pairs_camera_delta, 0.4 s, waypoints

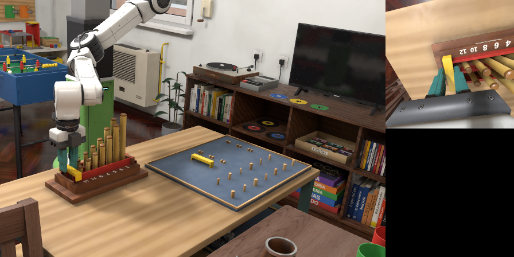R -378 113 1298, -8 94 34, 66 -20 72, 24. Base. Camera 658, 8 -94 -33

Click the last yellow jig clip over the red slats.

position x=+4 y=-22 z=-7 rotation rx=-0.4 ry=-0.4 rz=-0.3 grip=+18 | base forward=+0 left=+0 turn_left=+0.0
